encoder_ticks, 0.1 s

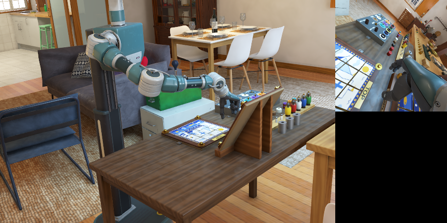R joints 67 8 -87 70 80 -46 -19, 547 184 914, 0 0 -100, 23 97 0, 69, tips 15 5 124, 23 89 126, 6 89 126, -10 40 65, -21 39 59. Torso joints 793. Base. Camera 1354 -1438 1605, -55 76 -34, 82 56 -7
2812,2140,1055,2847,2956,1523,1833,69,15,5,124,23,89,126,6,89,126,-10,40,65,-21,39,59,793,0,0,2048

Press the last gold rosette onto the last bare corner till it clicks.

2835,2213,1096,2901,3031,1461,1734,70,15,4,124,23,89,126,6,89,126,-10,41,65,-21,39,59,793,0,0,2048
